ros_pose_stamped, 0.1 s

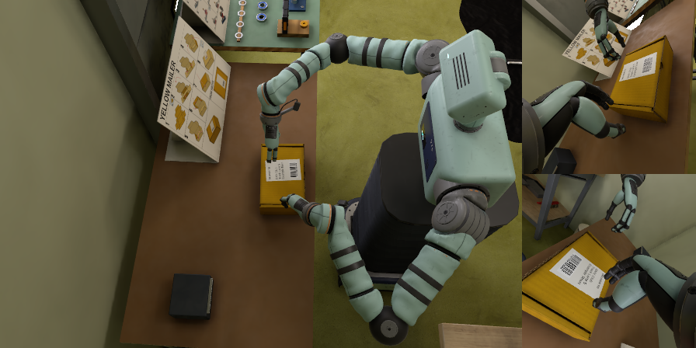R 526 -51 950, 1 0 -100, 5 100 0, 39, tips 12 13 105, 18 64 106, 3 65 106. L 453 144 953, 11 -8 -99, -78 61 -14, 39, tips 12 -13 104, 18 -65 105, 3 -65 105. Base. Camera 478 605 2183, 6 -42 -90, -100 -6 -4
right_pose: {position: {x: 0.5261, y: -0.0510, z: 0.9501}, orientation: {x: 0.023, y: 1.000, z: 0.002, w: 0.005}}
right_gripper: {position: 0.0390}
right_thumb: {thumb_x: 0.0116, thumb_y: 0.0132, thumb_z: 0.1046}
right_index: {index_x: 0.0175, index_y: 0.0645, index_z: 0.1057}
right_middle: {middle_x: 0.0030, middle_y: 0.0652, middle_z: 0.1057}
left_pose: {position: {x: 0.4526, y: 0.1437, z: 0.9531}, orientation: {x: -0.436, y: 0.897, z: -0.063, w: 0.033}}
left_gripper: {position: 0.0392}
left_thumb: {thumb_x: 0.0125, thumb_y: -0.0133, thumb_z: 0.1044}
left_index: {index_x: 0.0178, index_y: -0.0650, index_z: 0.1048}
left_middle: {middle_x: 0.0035, middle_y: -0.0653, middle_z: 0.1053}
base: {forward: 0.0000, left: 0.0000, turn_left: 0.000}

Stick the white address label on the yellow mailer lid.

right_pose: {position: {x: 0.5121, y: -0.0921, z: 0.9616}, orientation: {x: 0.062, y: 0.998, z: 0.001, w: 0.000}}
right_gripper: {position: 0.0407}
right_thumb: {thumb_x: 0.0121, thumb_y: 0.0121, thumb_z: 0.1044}
right_index: {index_x: 0.0175, index_y: 0.0655, index_z: 0.1057}
right_middle: {middle_x: 0.0031, middle_y: 0.0661, middle_z: 0.1057}
left_pose: {position: {x: 0.4490, y: 0.1760, z: 0.9761}, orientation: {x: -0.457, y: 0.889, z: -0.024, w: 0.015}}
left_gripper: {position: 0.0399}
left_thumb: {thumb_x: 0.0126, thumb_y: -0.0129, thumb_z: 0.1044}
left_index: {index_x: 0.0178, index_y: -0.0652, index_z: 0.1048}
left_middle: {middle_x: 0.0035, middle_y: -0.0652, middle_z: 0.1059}
base: {forward: 0.0000, left: 0.0002, turn_left: 0.000}
